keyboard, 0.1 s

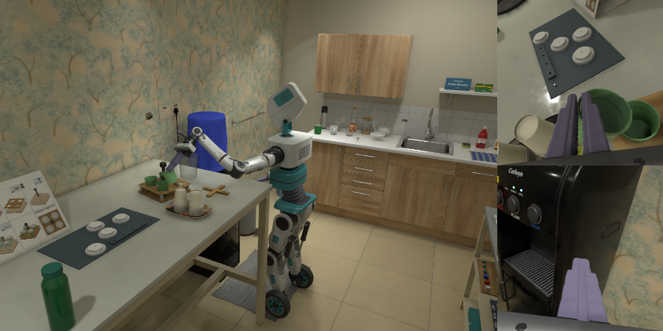R 68 1143 2756, -95 28 -12, -13 0 99, 0. L -406 662 1755, -49 59 -64, -69 20 70, 7. Base. Camera 1920, 1 34 94, 100 -2 0

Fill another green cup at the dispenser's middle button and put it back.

L> x7
